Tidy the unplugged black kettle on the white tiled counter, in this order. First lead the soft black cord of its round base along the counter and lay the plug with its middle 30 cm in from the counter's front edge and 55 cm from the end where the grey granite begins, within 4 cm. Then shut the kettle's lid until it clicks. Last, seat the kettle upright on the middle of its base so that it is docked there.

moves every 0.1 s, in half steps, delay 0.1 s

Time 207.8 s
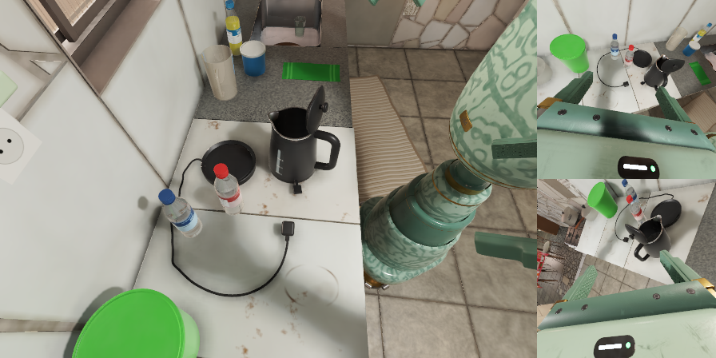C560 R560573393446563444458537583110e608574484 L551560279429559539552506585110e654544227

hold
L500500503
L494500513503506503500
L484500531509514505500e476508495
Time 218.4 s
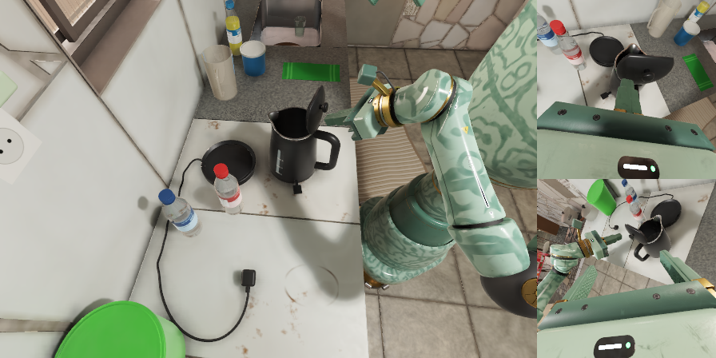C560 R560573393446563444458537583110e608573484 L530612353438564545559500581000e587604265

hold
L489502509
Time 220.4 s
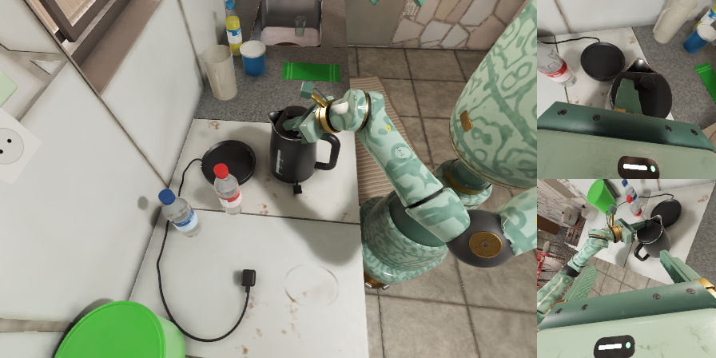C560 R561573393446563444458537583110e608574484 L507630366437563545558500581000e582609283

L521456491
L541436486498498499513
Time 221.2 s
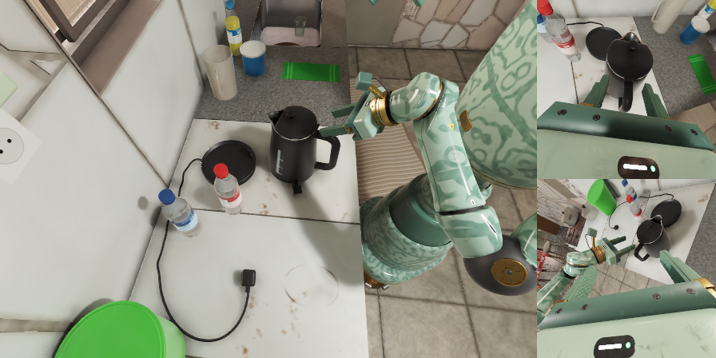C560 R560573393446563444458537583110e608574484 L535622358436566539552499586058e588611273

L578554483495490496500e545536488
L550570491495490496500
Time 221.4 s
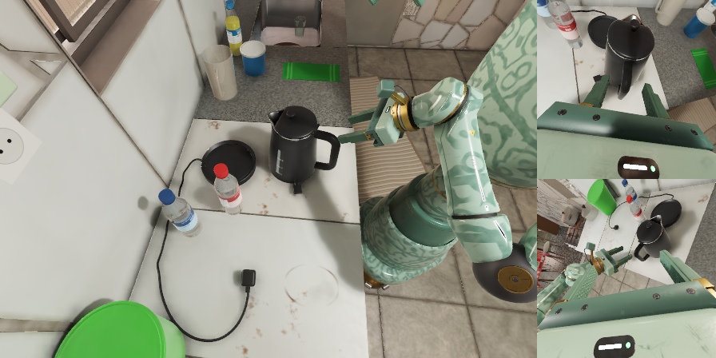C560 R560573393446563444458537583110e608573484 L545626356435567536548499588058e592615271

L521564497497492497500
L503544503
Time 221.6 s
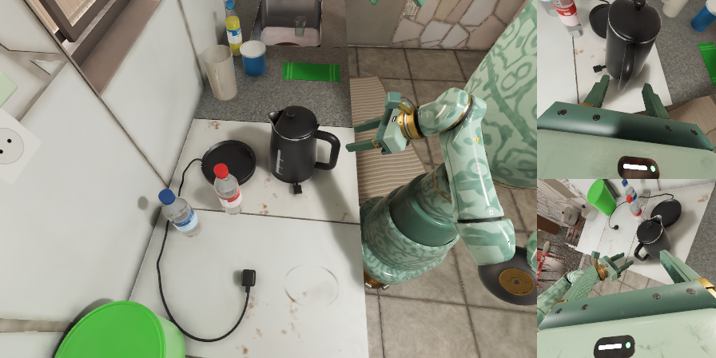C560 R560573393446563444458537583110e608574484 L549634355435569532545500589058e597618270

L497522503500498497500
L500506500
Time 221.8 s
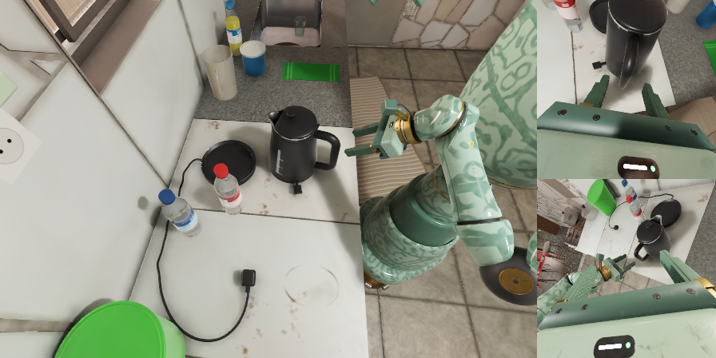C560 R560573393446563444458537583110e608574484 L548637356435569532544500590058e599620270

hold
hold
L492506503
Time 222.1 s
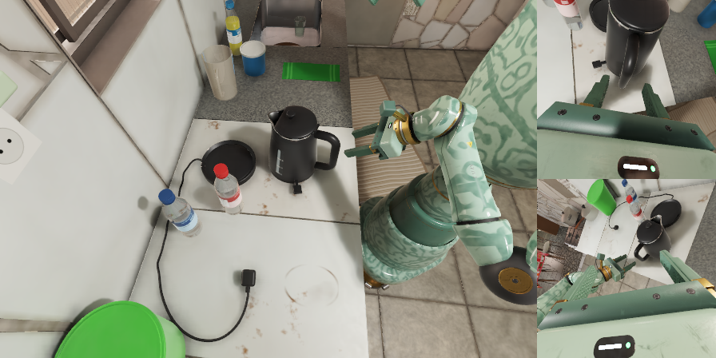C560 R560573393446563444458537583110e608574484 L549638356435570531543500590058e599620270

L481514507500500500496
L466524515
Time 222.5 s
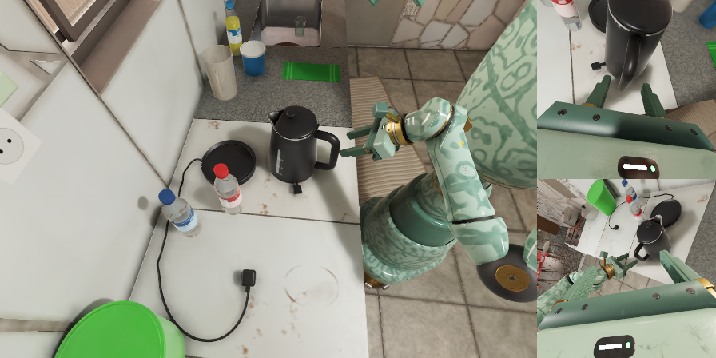C560 R560573393446563444458537583110e608574484 L545641357435570531543500590054e597620272

L445536524
L455530519
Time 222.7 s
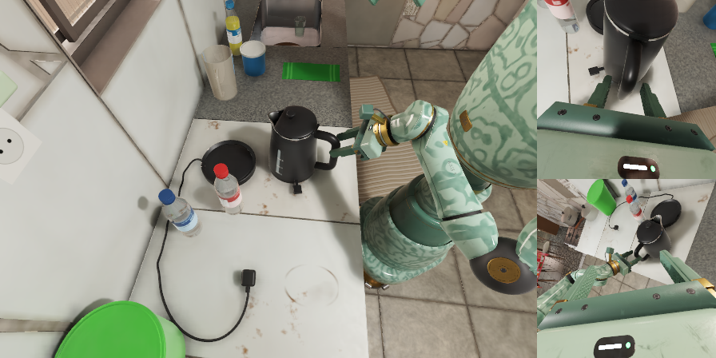C560 R560573393446563444458537583110e608573484 L539644360435570531543500590051e595620275

L464524514
L474518512
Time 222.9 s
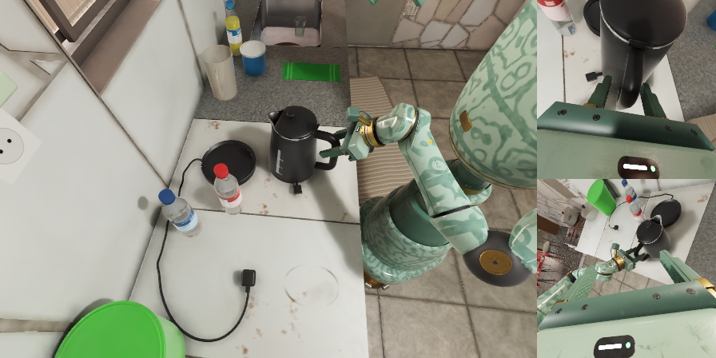C560 R560573393446563444458537583110e608573484 L533648362435570531543501590051e593619278

L482512508
L490504505
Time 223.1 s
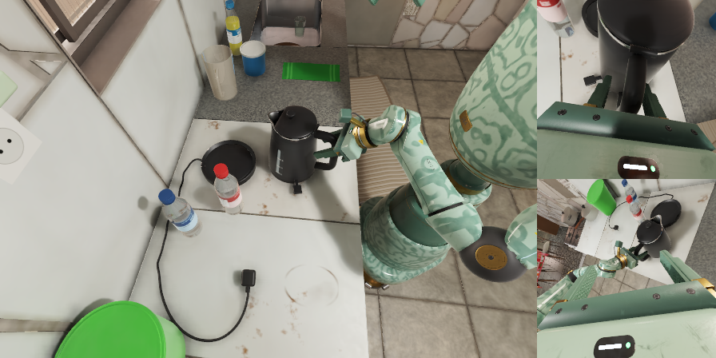C560 R560573393446563444458537583110e608573484 L530650363435570531543500590051e592619279

hold
hold
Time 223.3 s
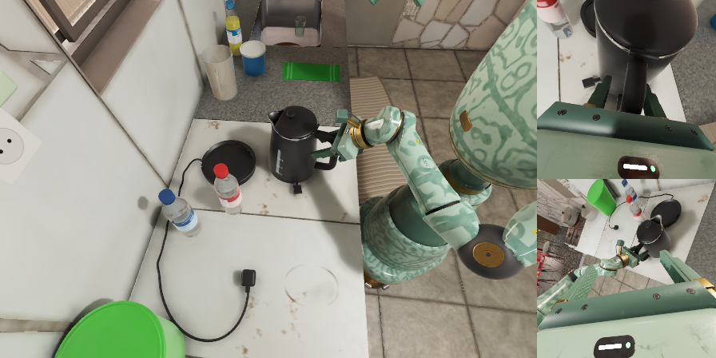C560 R560573393446563444458537583110e608574484 L529651364435570531543500590051e592619280

L501500498500500500460
L501500498500500500460
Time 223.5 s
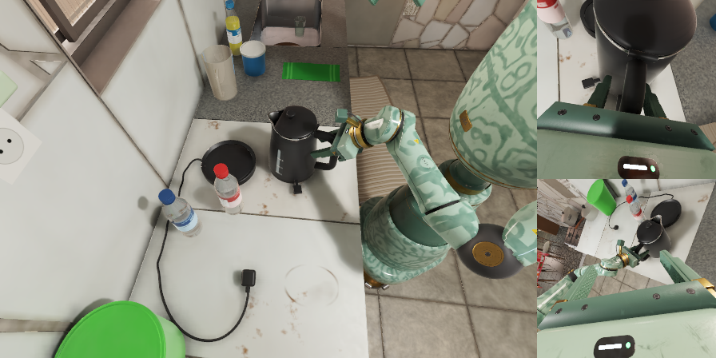C560 R560573393446563444458537583110e608574484 L529651364435569531543500590051e592619280

L501500498500500500460
L498500499500498500476
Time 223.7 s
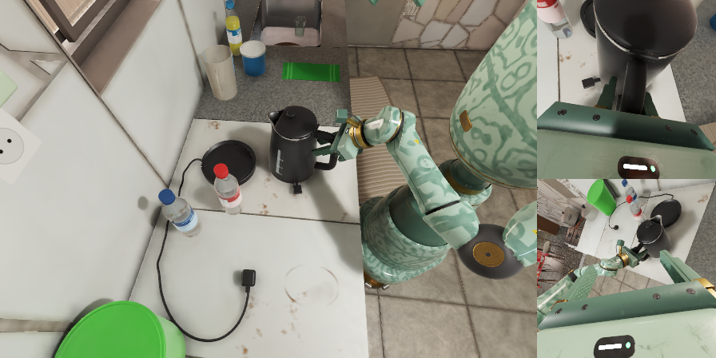C560 R560573393446563444458537583110e608574484 L529651364435569531544500590024e592619280

hold
hold
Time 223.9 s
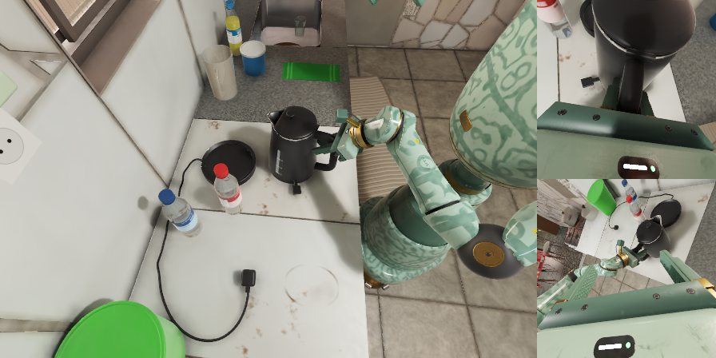C560 R560573393446563444458537583110e608574484 L529651364435570531543500590024e592619280

L498498499
L498488499502500501500
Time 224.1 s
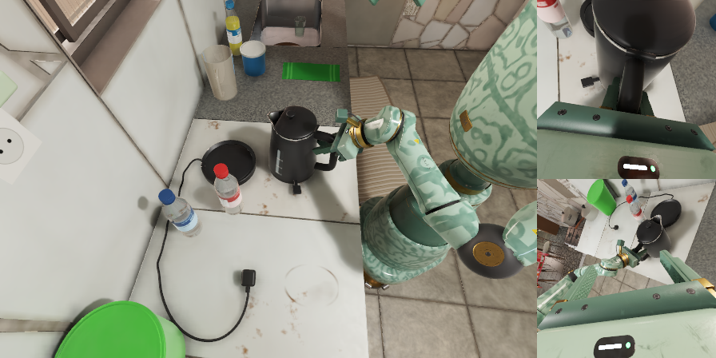C560 R560573393446563444458537583110e608574484 L529651364435570531543500590024e592619280

L496476499
L492458501502500504500
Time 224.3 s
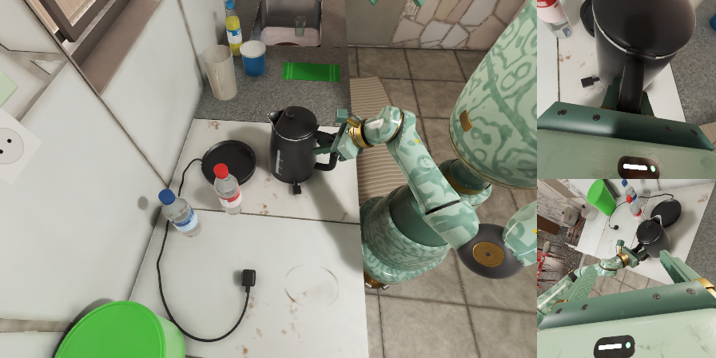C560 R560573393446563444458537583110e608574484 L529651364435570531544500590024e592619280

L493448502503498505500
L492444503505500512500
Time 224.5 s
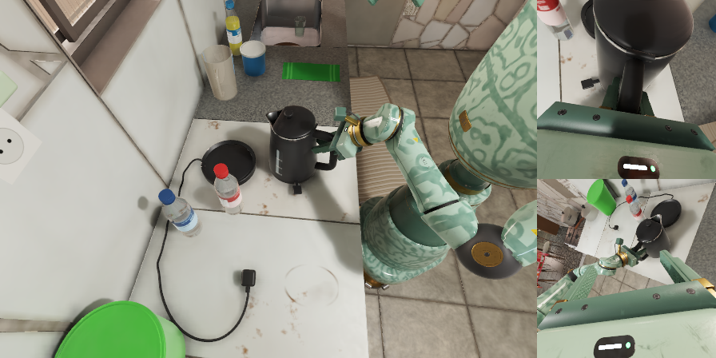C560 R560573393446563444458537583110e608574484 L528649364437571530543500590024e590618280

L496444502508500515500
L500464500
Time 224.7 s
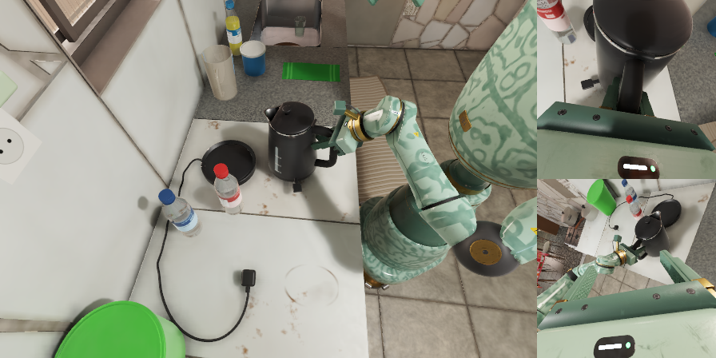C560 R560573393446563444458537583110e608573484 L527644364435570531543500590024e589617281

hold
hold
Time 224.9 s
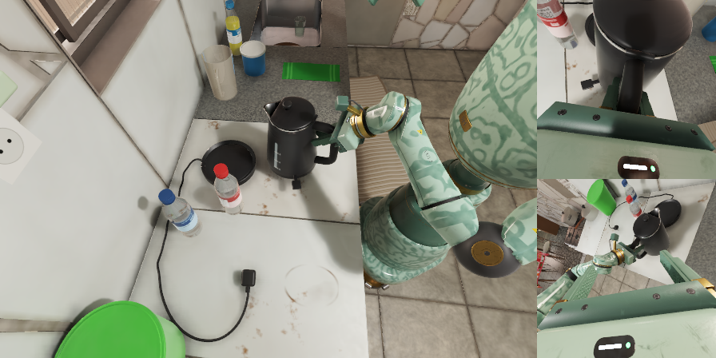C560 R560573393446563444458537583110e608573484 L527640364434569531543500590024e589616280

hold
hold
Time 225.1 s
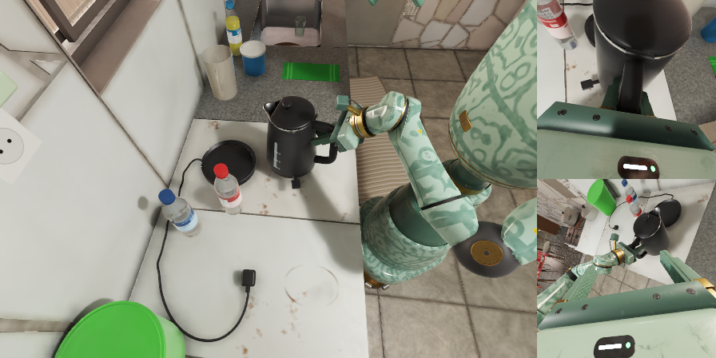C560 R560573393446563444458537583110e608574484 L527641364434569531543500590024e589616280

hold
L493488502
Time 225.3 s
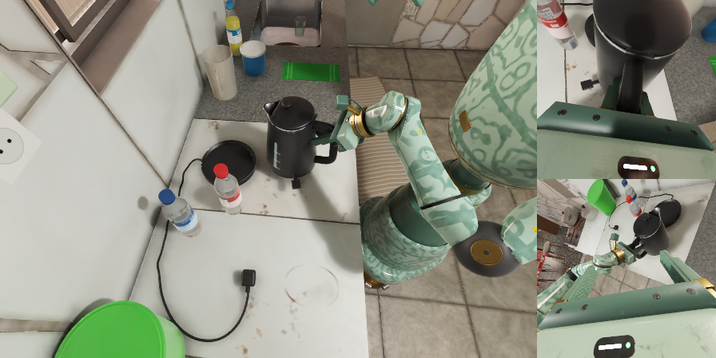C560 R560573393446563444458537583110e608574484 L527641364434569531543500590024e589616280

L482488506
L462488510e491498516
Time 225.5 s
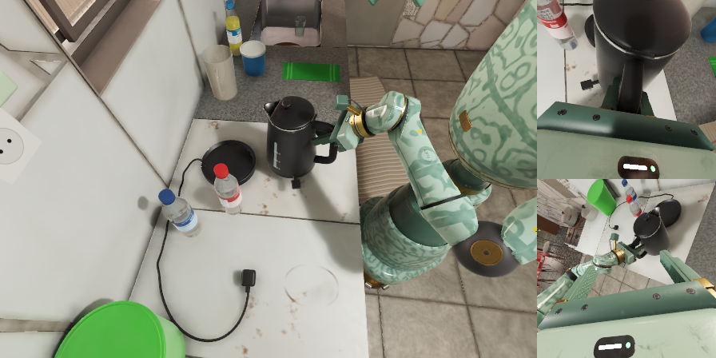C560 R560573393446563444458537583110e608574484 L526640364434569532543500590024e588616280

L446490514
L424488514
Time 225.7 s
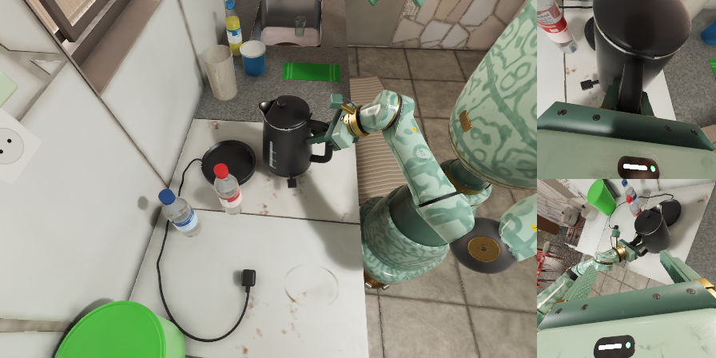C560 R560573393446563444458537583110e608574484 L522640365434568532543500590024e587615282

L409486514502500510500
L403488506
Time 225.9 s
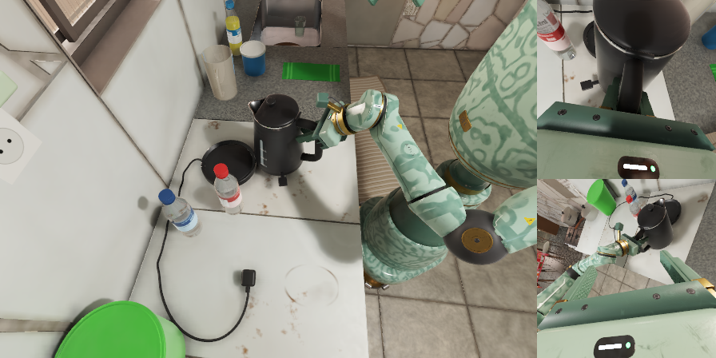C560 R560573393446563444458537583110e608574484 L515641367435569532544499590024e584613286

L403490499
L404492489
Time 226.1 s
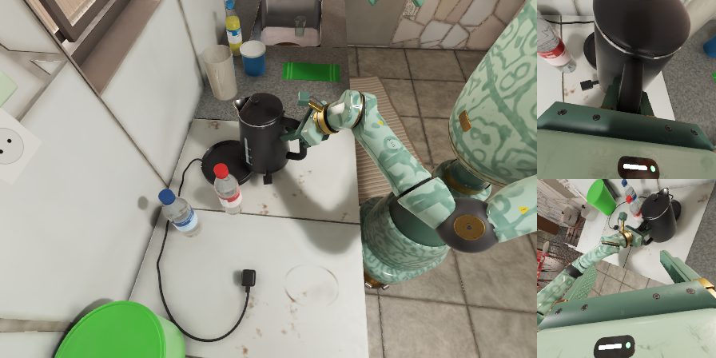C560 R560573393446563444458537583110e608574484 L504641368434567533544500590024e580609290

L407492486501496508500
L419492480501496508500
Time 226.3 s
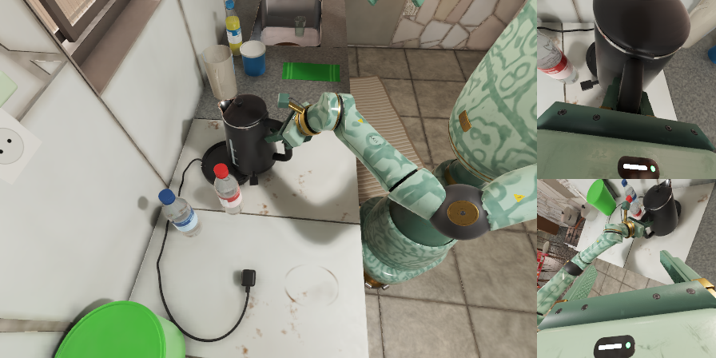C560 R560573393446563444458537583110e608573484 L493641368434568533544500590024e576605294

L436492482
L456490483
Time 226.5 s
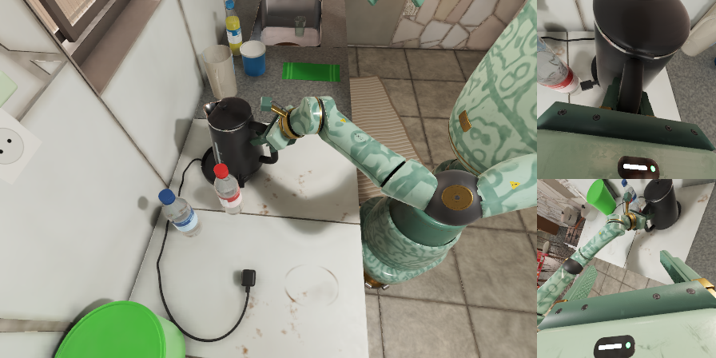C560 R560573393446563444458537583110e608573484 L484642366433567532543501590024e574602299

L472490486501498508500
hold
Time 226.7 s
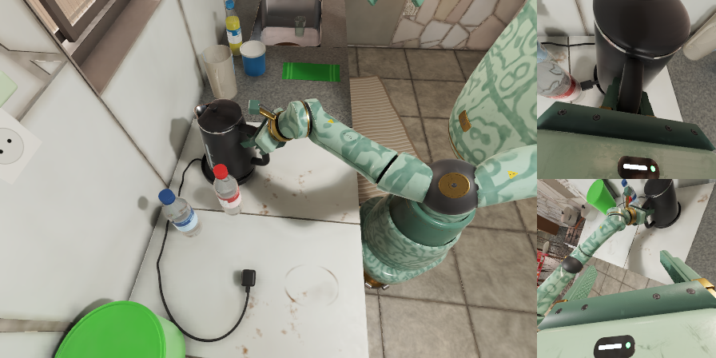C560 R560573393446563444458537583110e608574484 L479642365433567532544500590024e572599302

hold
L503488497
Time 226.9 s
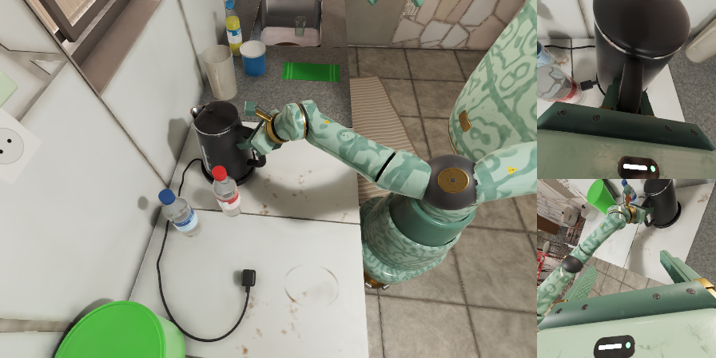C560 R560573393446563444458537583110e608574484 L477642364433567532543501590024e572598303

hold
hold
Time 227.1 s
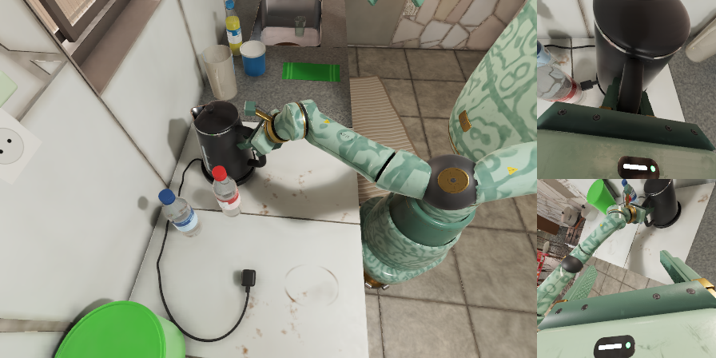C560 R560573393446563444458537583110e608574484 L477642364433567532544501590024e572598302

L501494498
L501502498
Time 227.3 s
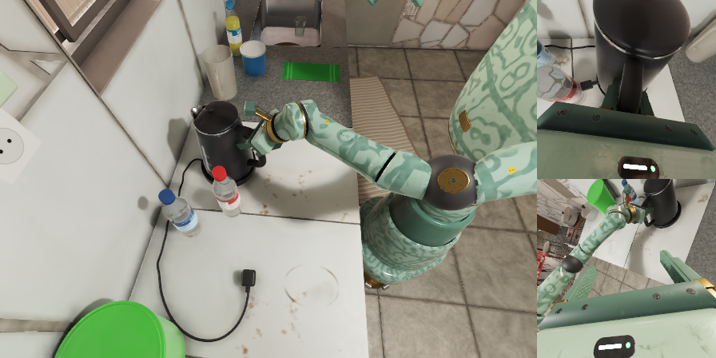C560 R560573393446563444458537583110e608574484 L477642364433567532543501590024e572598302

L503508497505500507500
L503512497
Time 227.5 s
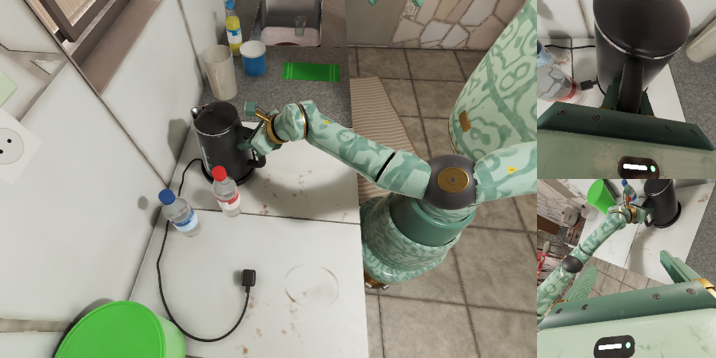C560 R560573393446563444458537583110e608574484 L477643364433567532543501590024e572598303

L503508497505498507500
L501504498
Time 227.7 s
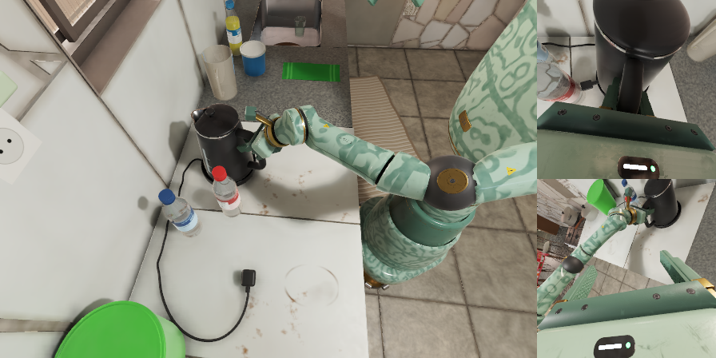C560 R560573393446563444458537583110e608574484 L477645364433566533544500590024e572599303

L503500497503500505500
L501504498502500504532
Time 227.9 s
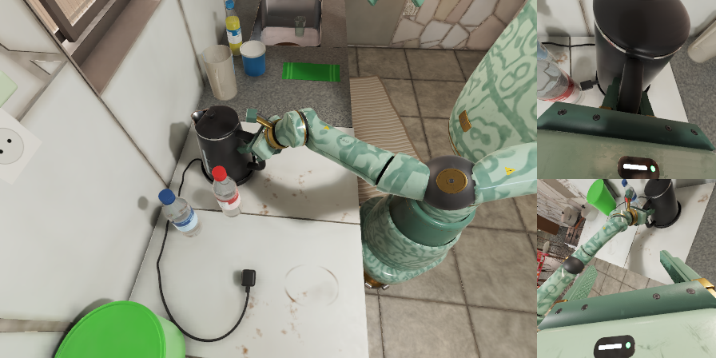C560 R560573393446563444458537583110e608574484 L477646364431565532543500590024e573600303

hold
hold
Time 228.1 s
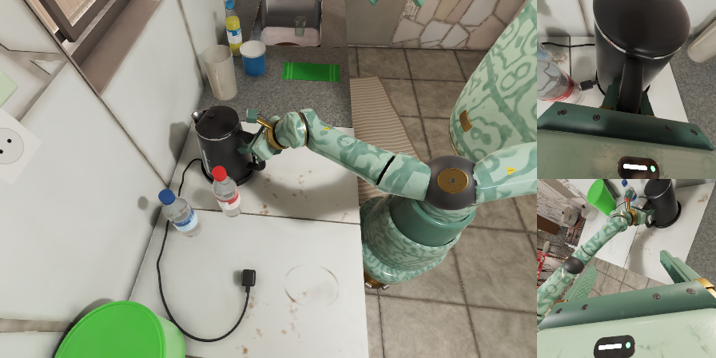C560 R560573393446563444458537583110e608574484 L477646364431565533543500590036e573600303

hold
hold
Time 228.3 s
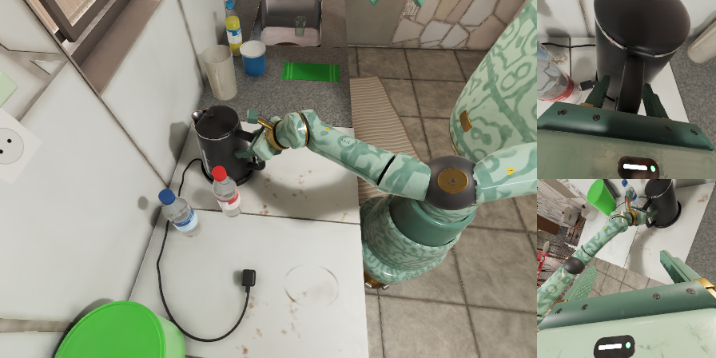C560 R560573393446563444458537583110e608574484 L477647364431564533543500590056e573600303

hold
hold
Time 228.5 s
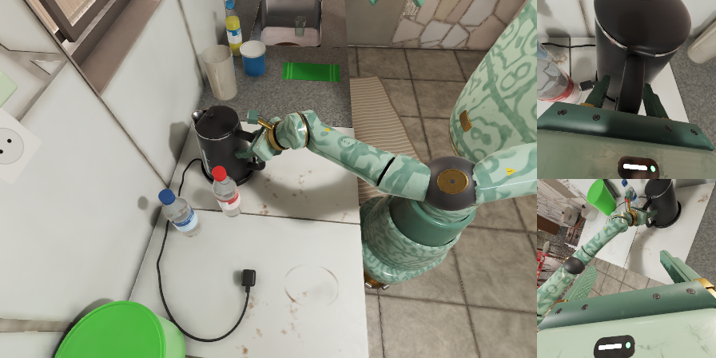C560 R560573393446563444458537583110e608574484 L477647364430564533543500590056e573600303

hold
L510492495
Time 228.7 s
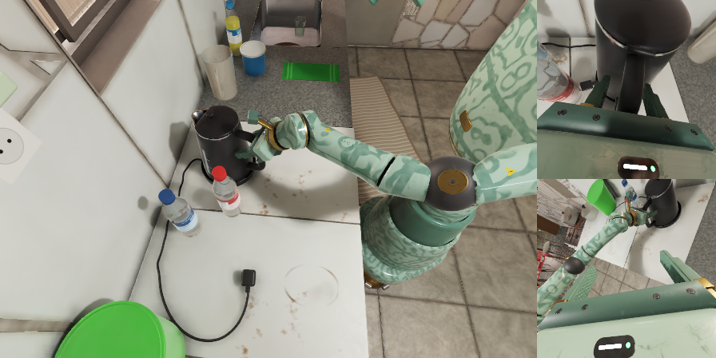C560 R560573393446563444458537583110e608574484 L477647364430564533543500590056e573600303

L522482490
L540466481
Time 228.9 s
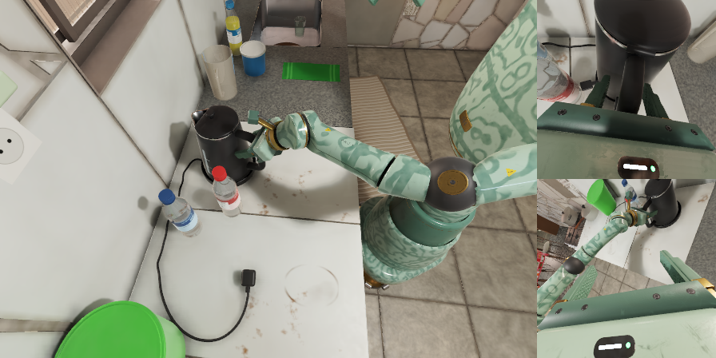C560 R560573393446563444458537583110e608574484 L477646363430564533543500590056e573601302

L558456473
L573452465
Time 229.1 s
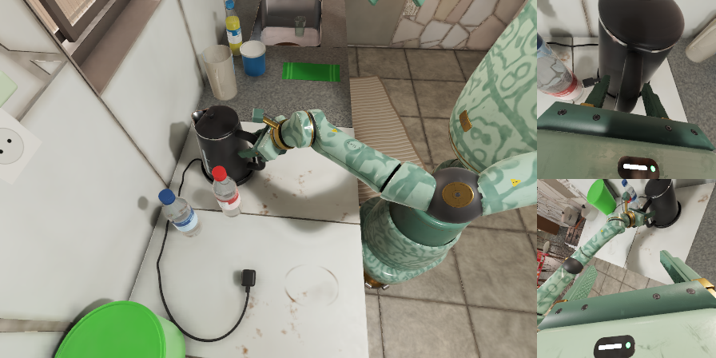C560 R560573393446563444458537583110e608574484 L481643362430564533543500590056e574602296

L582454460
L582460460
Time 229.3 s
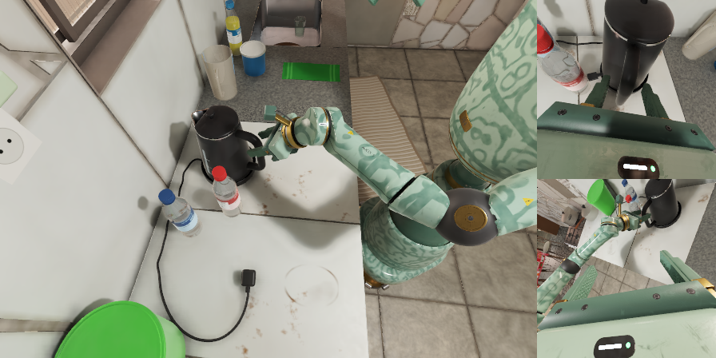C560 R560573393446563444458537583110e608574484 L488638358430563533543500591056e577604287

L575470465e532510435
L556480475e525508456
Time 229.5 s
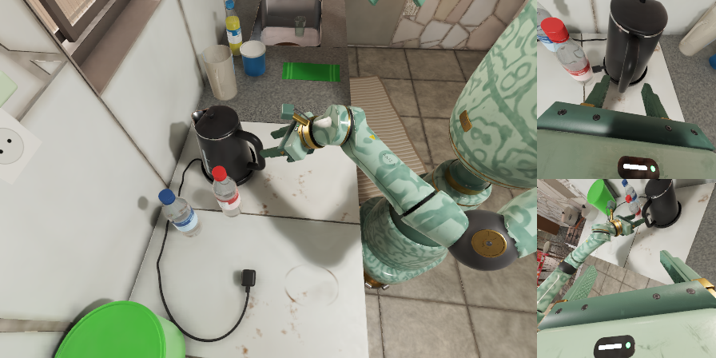C560 R560573393446563444458537583110e608574484 L497634354430563533543500590056e580605279

L536488483e515502473
L517494493e506500487
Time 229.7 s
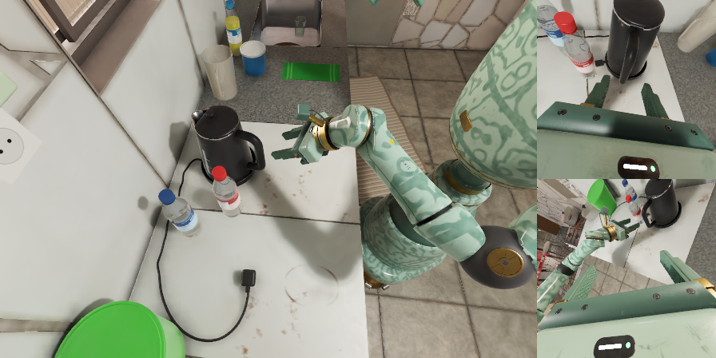C560 R560573392446563444458537583110e608574484 L504631351430563533543500590056e583606274

hold
hold
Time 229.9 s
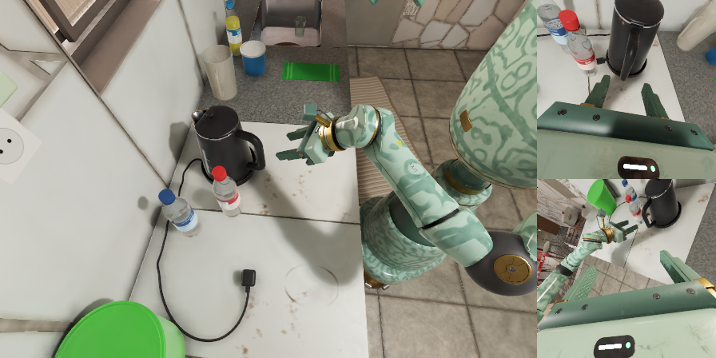C560 R560573393446563444458537583110e608574484 L506631350430563533543500590056e584606272

L500498500
hold
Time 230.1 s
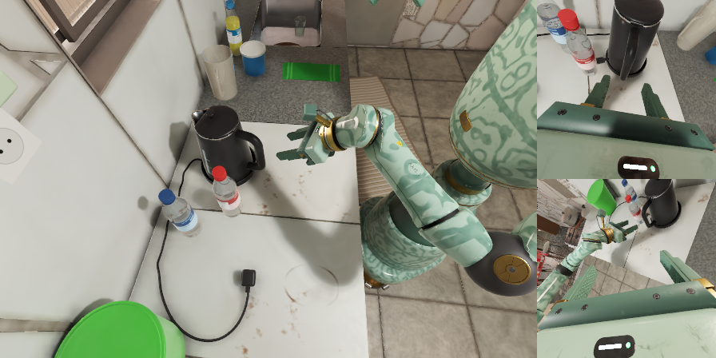C560 R560573393446563444458537583110e608574484 L506631350430564533543500590056e584606272

hold
hold
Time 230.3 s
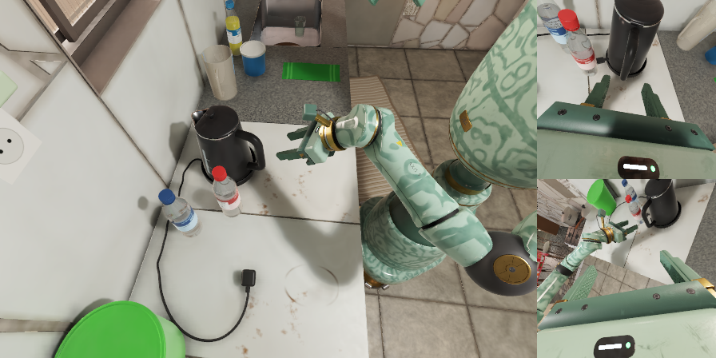C560 R560573393446563444458537583110e608574484 L506631350430564533543500590056e584606272

hold
hold
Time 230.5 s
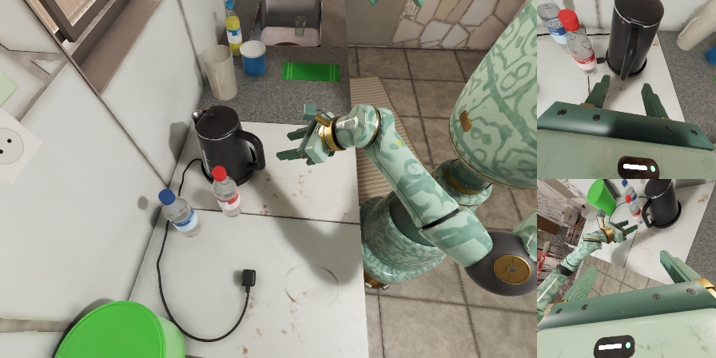C560 R560573393446563444458537583110e608574484 L506631350430564533543500590056e584606272

hold
hold
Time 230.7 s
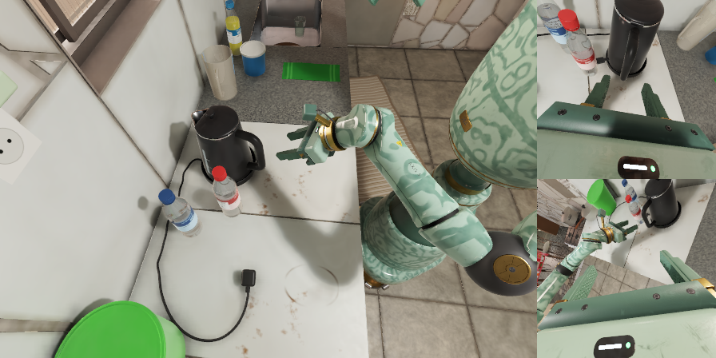C560 R560573393446563444458537583110e608574484 L506631350430564533543500590056e584606272

done
